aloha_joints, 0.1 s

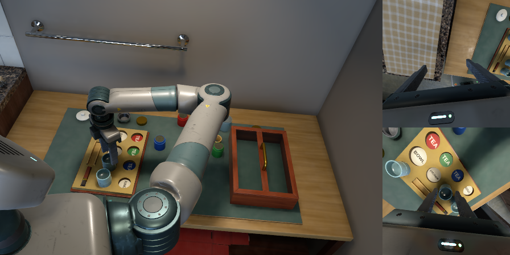R joints 85 40 -91 120 -96 88 -32, 513 -163 93, 0 0 -100, -92 -38 0, 57. L joints 99 42 -83 90 -83 103 -131, 648 275 280, 0 0 -100, 0 -100 0, 128. Torso joints 687. Base. Camera -227 -185 1015, 64 -24 -73, -27 -96 8
[1.731, 0.732, -1.446, 1.573, -1.450, 1.800, -2.279, 1.00, 1.476, 0.693, -1.591, 2.089, -1.679, 1.540, -0.566, 0.44, 0.687, 0.000, 0.000, 0.000]

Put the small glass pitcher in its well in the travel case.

[1.732, 0.731, -1.446, 1.573, -1.450, 1.801, -2.278, 1.00, 1.516, 0.792, -1.573, 2.079, -1.640, 1.573, -0.720, 0.44, 0.687, 0.000, 0.000, 0.000]
